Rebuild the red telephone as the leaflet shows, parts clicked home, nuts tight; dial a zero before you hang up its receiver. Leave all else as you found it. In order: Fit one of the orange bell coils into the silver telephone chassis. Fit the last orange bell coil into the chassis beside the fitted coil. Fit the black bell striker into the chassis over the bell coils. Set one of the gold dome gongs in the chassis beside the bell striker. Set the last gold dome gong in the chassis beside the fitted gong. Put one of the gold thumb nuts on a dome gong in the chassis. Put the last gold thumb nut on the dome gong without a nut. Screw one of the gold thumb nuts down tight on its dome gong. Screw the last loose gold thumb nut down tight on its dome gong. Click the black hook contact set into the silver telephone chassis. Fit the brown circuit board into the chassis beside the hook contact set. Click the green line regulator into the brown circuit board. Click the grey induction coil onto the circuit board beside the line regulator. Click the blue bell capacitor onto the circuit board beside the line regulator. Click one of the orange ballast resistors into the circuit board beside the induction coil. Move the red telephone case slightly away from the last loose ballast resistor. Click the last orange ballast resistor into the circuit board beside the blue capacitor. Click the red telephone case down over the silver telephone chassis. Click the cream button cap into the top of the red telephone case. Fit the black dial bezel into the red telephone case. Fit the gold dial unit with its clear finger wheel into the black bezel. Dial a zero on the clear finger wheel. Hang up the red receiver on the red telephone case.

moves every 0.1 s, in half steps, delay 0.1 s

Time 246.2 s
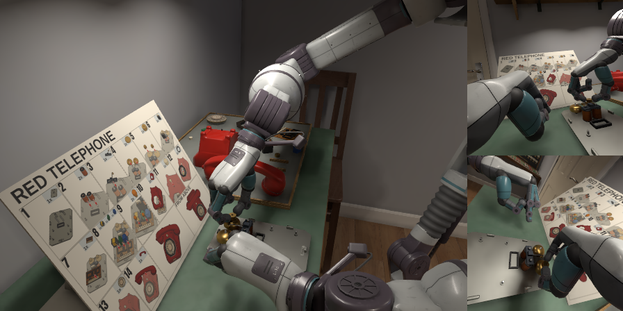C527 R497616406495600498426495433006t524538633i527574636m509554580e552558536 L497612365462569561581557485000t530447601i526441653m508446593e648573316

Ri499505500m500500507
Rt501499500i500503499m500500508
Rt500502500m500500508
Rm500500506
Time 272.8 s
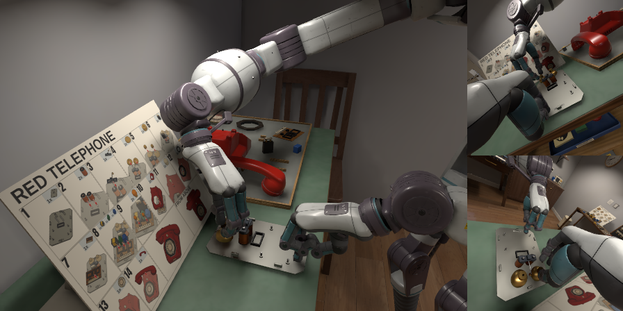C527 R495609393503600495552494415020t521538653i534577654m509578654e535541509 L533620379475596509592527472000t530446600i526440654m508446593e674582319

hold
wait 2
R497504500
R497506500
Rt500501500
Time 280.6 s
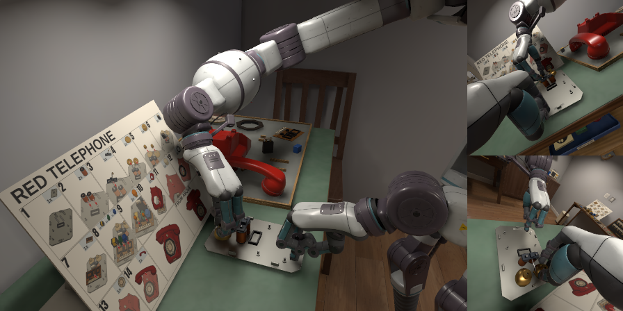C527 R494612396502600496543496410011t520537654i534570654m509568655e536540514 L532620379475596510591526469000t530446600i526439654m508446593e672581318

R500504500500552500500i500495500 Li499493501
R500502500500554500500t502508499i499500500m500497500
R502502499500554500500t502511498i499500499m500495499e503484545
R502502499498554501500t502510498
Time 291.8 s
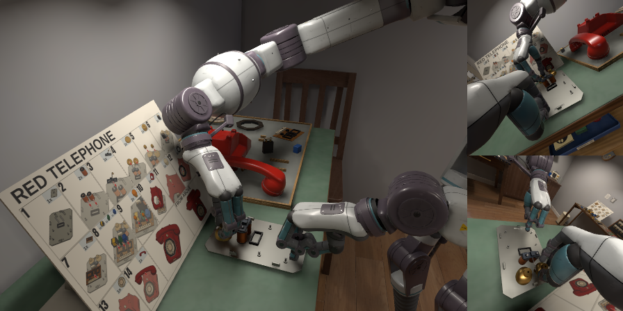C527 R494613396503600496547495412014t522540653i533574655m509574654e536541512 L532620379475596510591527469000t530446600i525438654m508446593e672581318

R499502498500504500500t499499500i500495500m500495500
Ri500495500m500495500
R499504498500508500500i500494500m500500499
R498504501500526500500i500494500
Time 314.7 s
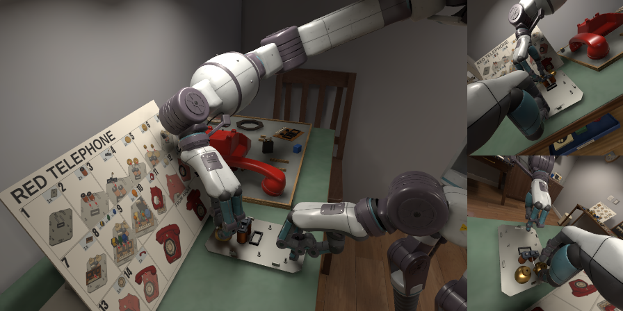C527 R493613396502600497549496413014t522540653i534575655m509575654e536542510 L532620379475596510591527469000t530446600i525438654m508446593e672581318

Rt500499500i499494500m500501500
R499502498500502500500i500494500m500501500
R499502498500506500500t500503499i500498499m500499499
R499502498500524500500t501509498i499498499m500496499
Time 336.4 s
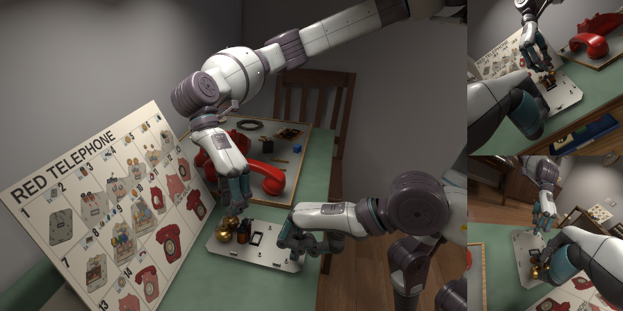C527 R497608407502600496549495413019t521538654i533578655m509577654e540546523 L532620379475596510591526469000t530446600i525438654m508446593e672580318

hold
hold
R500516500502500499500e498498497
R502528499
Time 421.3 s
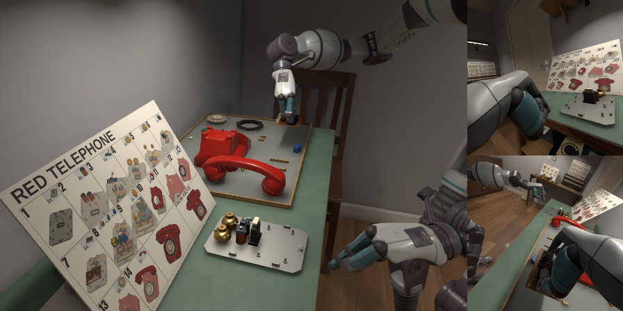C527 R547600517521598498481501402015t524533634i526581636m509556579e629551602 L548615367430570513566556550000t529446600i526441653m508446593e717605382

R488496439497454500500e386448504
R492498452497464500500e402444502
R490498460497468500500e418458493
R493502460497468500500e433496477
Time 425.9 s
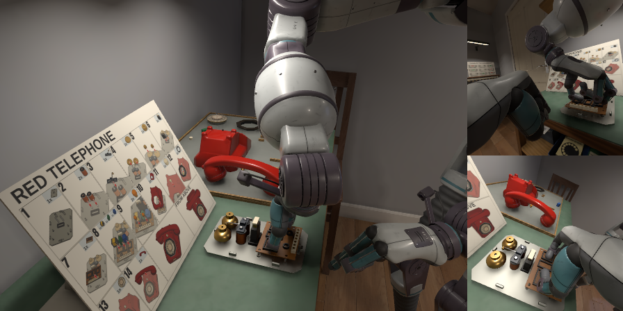C527 R522619394480598505532502595015t524533634i526581636m509556579e533515461 L549615367430570514566556550000t529446600i526441653m508446593e717605381

R499506498
R500510500
R500510500
hold
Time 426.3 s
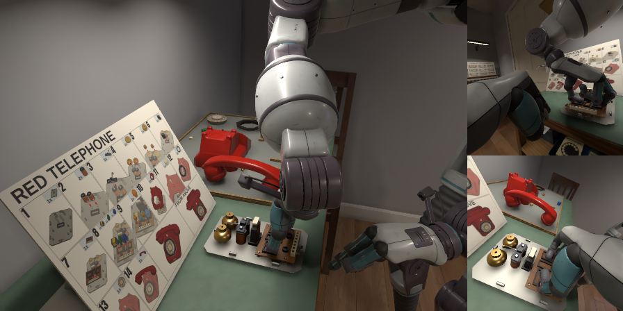C527 R522621393480598505532502595015t524533634i526581636m509556579e533517460 L549615367430570514566556550000t529446600i526441653m508446593e717605381

hold
hold
hold
Rt502513495i502488495
Rt501504498i501496498
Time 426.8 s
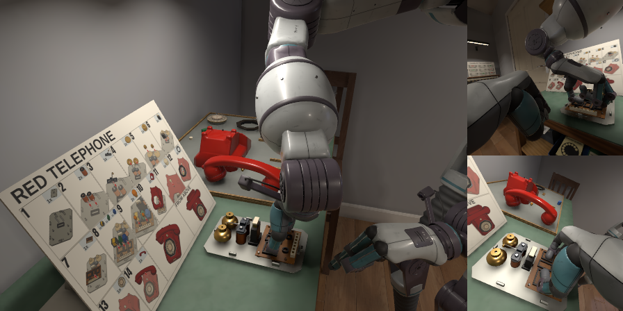C527 R522621393480598505532502595015t524533634i526581636m509556579e533517460 L549615367430570514566556550000t529446600i526441653m508446593e717605381

Rt500499500i500501500
hold
Rt500499500i500502500
Rt500498500i500504500m500499503
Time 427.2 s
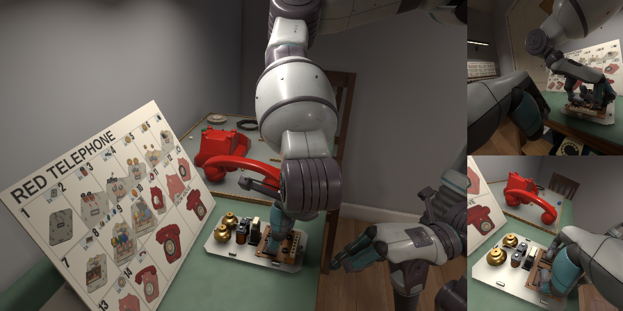C527 R522621394480598505532502595016t524532634i526581636m509556579e533517460 L549615367430570514566556550000t529446600i526441653m508446593e717605381

Rt500498499i499504499m500499507
Rt500499499
Ri499502500m500500505
R500488500i500502500m500500502
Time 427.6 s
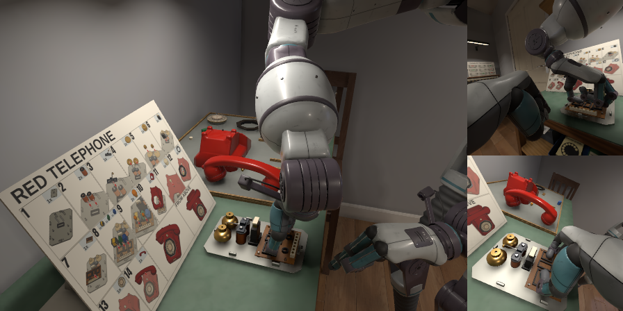C527 R522621394480598505532502595019t524530633i525585635m509555585e533517460 L549615367430570514566556550000t529446600i526441653m508446593e717605381

R500476500
R497468500i499500500m500500502
R500472500i500499500m500500504e495478504
R500482500m500500505
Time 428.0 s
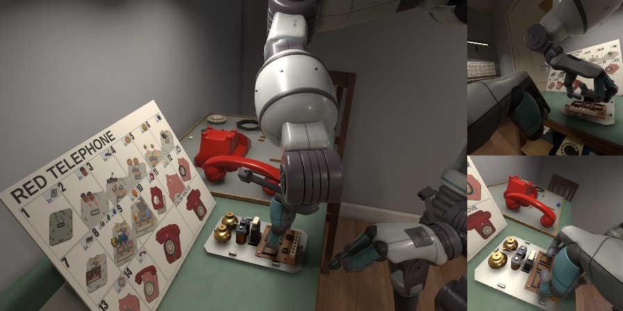C527 R521616394480598505532502595019t524531633i525586635m509555587e532513461 L549615368430570514566556550000t529446600i526441653m508446593e717605381

Ri500499500m500500504
Rt500501500
hold
Rm500500501
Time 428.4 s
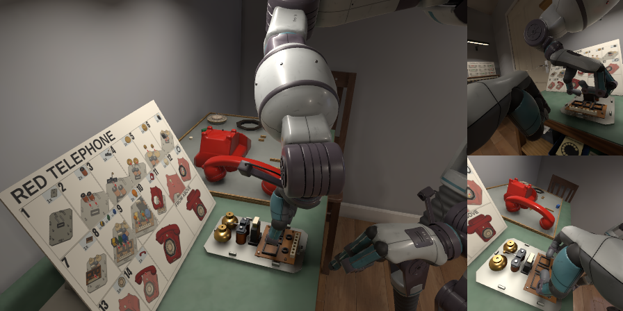C527 R521614394480598505532502595018t524531633i525585635m509554592e532512461 L549615367430570514566556550000t529446600i526441653m508446593e717605381

hold
hold
R500496500
R500494500
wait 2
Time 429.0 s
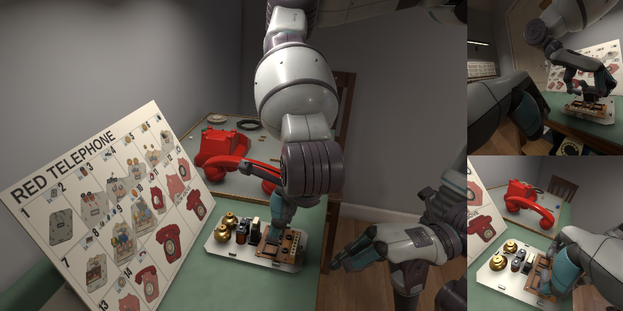C527 R521613393480598505532502595018t524531633i525585635m509554593e532512462 L549615367430570514566556550000t529446600i526441653m508446593e717605382

hold
Rt500499501i500501502
Rt501492510i498510512
Rt500476519i496527519
Rt499464518i497535515
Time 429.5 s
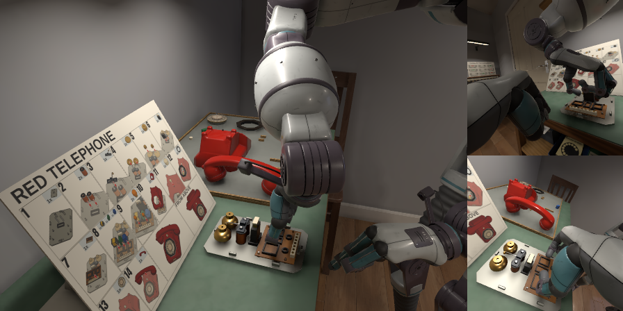C527 R522614394480598505532502595033t525522644i523598649m509554593e532512462 L549615367430570514566556550000t529446600i526441653m508446593e717605381

Rt500464508i499530504
Rt497478500
Rt497490498i500507498
Rt498497499
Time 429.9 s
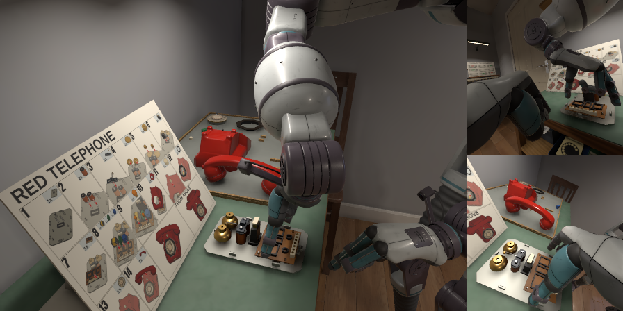C527 R522614394480598505532502595083t522487652i522628653m509554593e532512462 L549615367430570514566556550000t529446600i526441653m508446593e717605381

Ri500502500
hold
hold
hold
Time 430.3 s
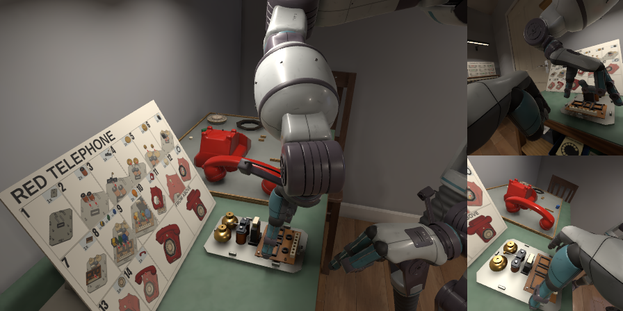C527 R522614394480598505532502595085t522487652i522630653m509554593e532512462 L549615367430570514566556550000t529446600i526441653m508446593e717605381

R501484502t500505501i500497501
R499464506t500509501i500493502
R493440520500504500500t500511501i500491502
R485426541499514498500t500511500i500490501e479454550 L500500500
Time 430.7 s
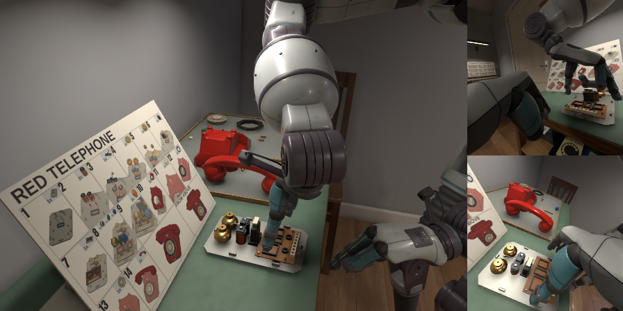C527 R521606395480598505533502594073t522495653i522623655m509554593e530508465 L549615367430570514566556550000t529446600i526441653m508446593e717605381

R476428562499534498500t500511500i500490500e478452568
R472442577500554497500t500511500i500490500e480448574
R472464577501564494500t500511500i500490500e484464573
R474476569499568496500t500511500i500490500e488488575
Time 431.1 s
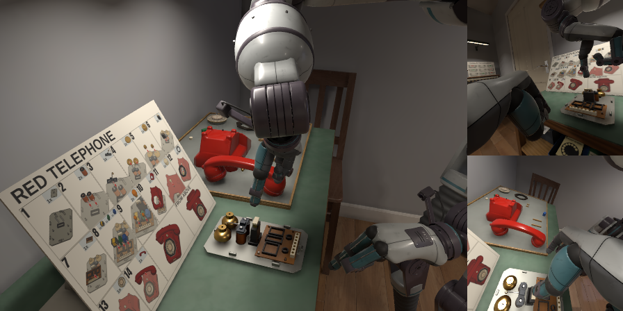C527 R516594410484598510563503578053t522509653i522610655m509554593e526498480 L549615368430570514566556550000t529446600i526441653m508446593e717605381

R476486562499570496500t500511500i500489500e492506580
R478490558499570496500t500510500i500489500e494510584
R478494558498570497500t500509500i500489500e497512587
R478496558498568497500t499509500i500489500e501510593
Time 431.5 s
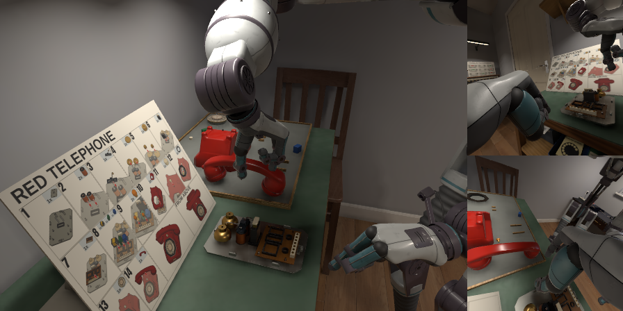C527 R512591423492599515593502536034t522521653i522596655m509554593e525499498 L549615367430570514566556550000t529446600i526441653m508446593e717605381

R478496558496568498500t500509500i501489500
R478498558496568498500t500509500i501489500
R478496558496568498500t500509500i501494500
R479496560496570498500t500504500i501494500
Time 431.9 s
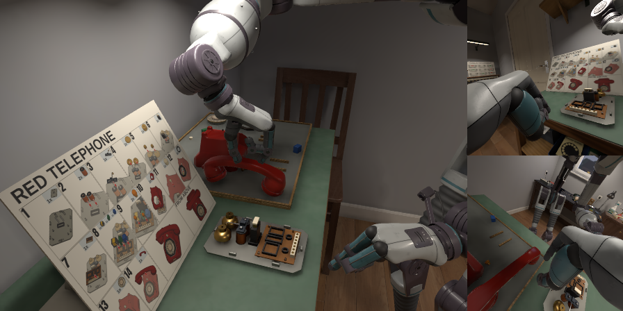C527 R507590436501599515599501486017t521532653i523584655m509554593e527501520 L549615367430570514566556550000t529446600i526441653m508446593e717605381

R481496561497570500500t500503500i500496500
R481496561496568501500i500497499e534500611
R479496560496568501500t501510497i502490497m500500498e540494609
R479496560496568501500t500502500i500499500m499500500e545494608
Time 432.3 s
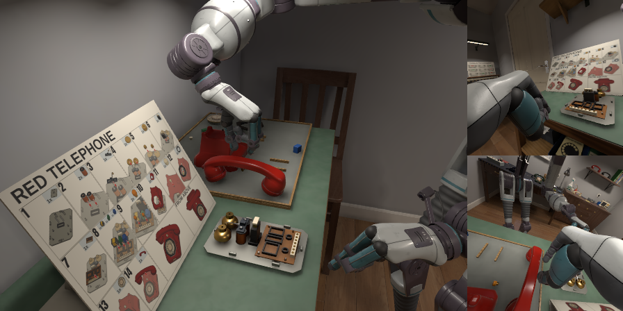C527 R503589448507599510579500439010t522536653i524578654m509554592e534501543 L548615367430570514566556550000t529446600i526441653m508446593e717605381

R481498559496568501500t500505499i500496500m500500499e551496607
R482496560494568502500t501510498i501491498m500500497e557494605
R481494561495568504500t500499500i500501500m500500501e562488601
R482498560497568502500t499495501i499506501e561488594
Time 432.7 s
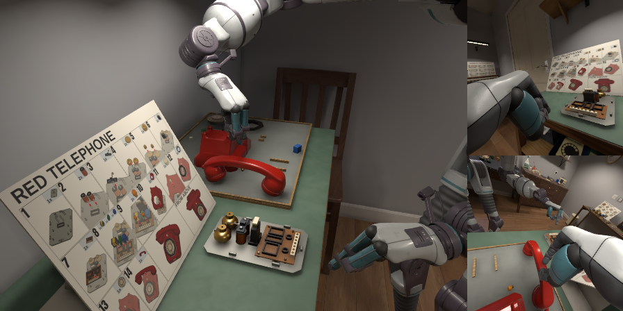C527 R499589461510599503539499408000t522544651i525571653m508554590e545500565 L548615367430570514566556550000t529446600i526441653m508446593e717605381

R484498559497568502500e565488589
R484496559498568504500e569486584
R482494560496568505500e571482577
R484496559498568504500
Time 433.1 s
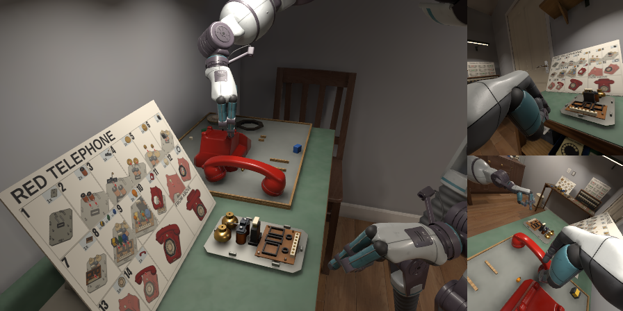C527 R495588474508600497489498401010t521537653i523579655m508554593e559497582 L549615367430570514566556550000t529446600i526441653m508446593e717605381

R484498556498566504500
R485500553501562504500
R485498551501558504500
R487496547501556504500
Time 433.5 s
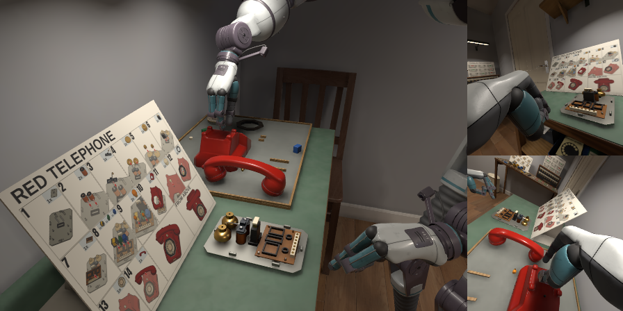C527 R491587485504600493445497417010t521536653i523579655m508554593e571494593 L549615367430570514566556550000t529446600i526441653m508446593e717605381

R489498545501556504500
R487498547502556503500e536516526
R486496548502558503500e534520522
R483498552502562503500e527516517
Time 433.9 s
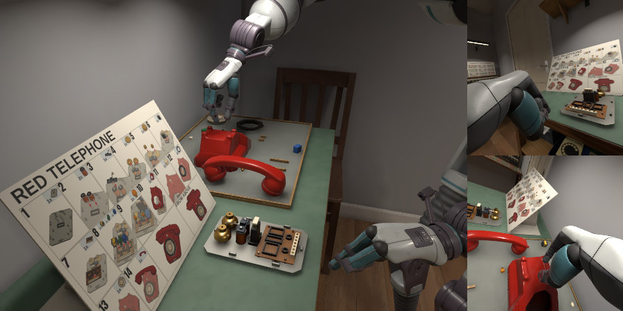C527 R489587496500600493415496447010t521536653i523579655m508554593e579497599 L549616367430570514566556550000t529446600i526441653m508446593e718605381

R480492554504566505500
R483500557505568504500
R481498556505570504500
R479496555504570502500
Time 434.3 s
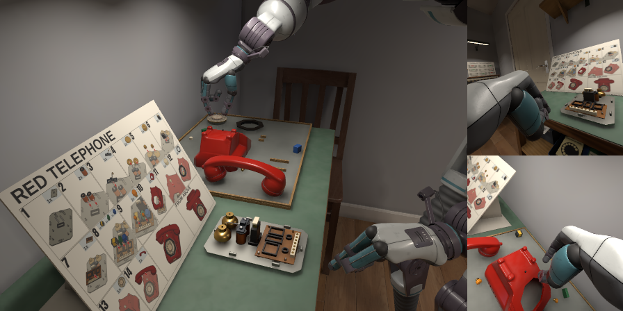C527 R484585508494600495400494495010t521536653i523579655m508554593e582498600 L549615367430570514566556550000t529446600i526441653m508446593e717605381

R479498555506568501500
R480500557507568500500
R481504559507568500500
R477504564507568500500e460500472
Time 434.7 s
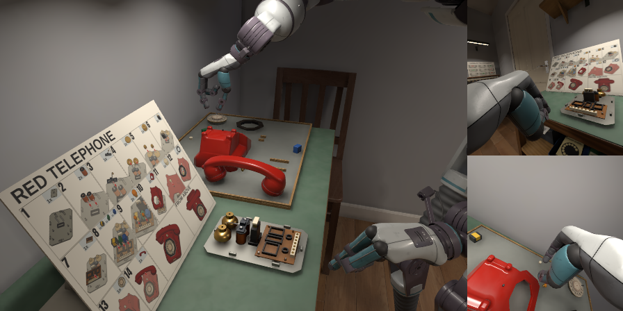C527 R480585521493600500411494544010t521536653i523579655m508554593e577499597 L549615367430570514566556550000t529446600i526441653m508446593e717605381

R473510572506568498500
R470524581506560498500
R472540583506548498500
R479550565504530499500
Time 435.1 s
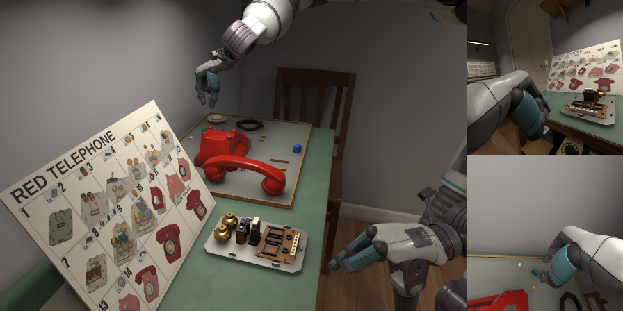C527 R474590538494600504438493578010t521536653i523579655m508554593e571500593 L549615367430570514566556550000t529446600i526441653m508446593e717605381

R488554541
R494544519503502500500
R498530507
R500518500
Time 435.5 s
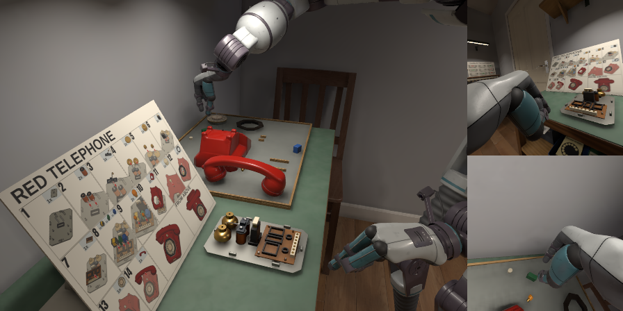C527 R472599543495600506442492581010t521536653i523579655m508554593e570503591 L549615367430570514566556550000t529446600i526441653m508446593e717605381

R501512502
hold
hold
R500500500
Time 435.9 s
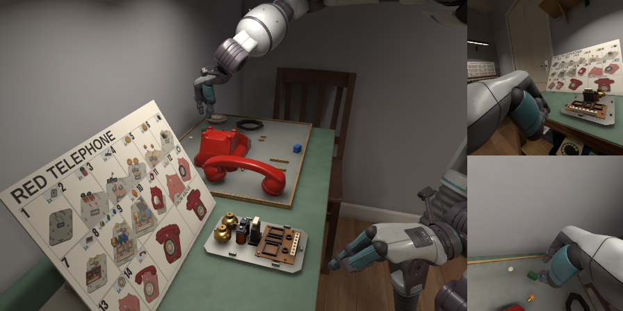C527 R473601544495600506442492581010t521536653i523579655m508554593e569504591 L549615367430570514566556550000t529446600i526441653m508446593e717605381

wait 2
R500514500
R500532500e487502489
R500550503e485508486
R498554501500502500500
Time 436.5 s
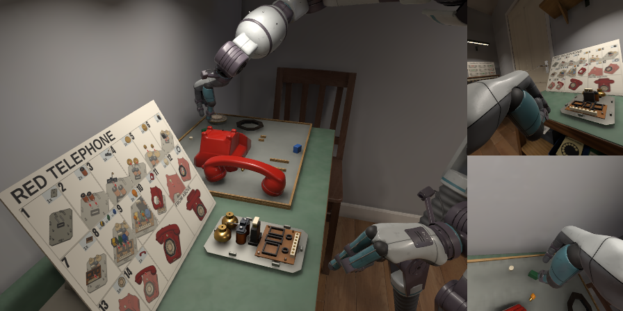C527 R473605544495600506442492581010t521536653i523579655m508554593e568504589 L549615367430570514566556550000t529446600i526441653m508446593e717605381

R501550502
R503536500
R500522500
R500516500
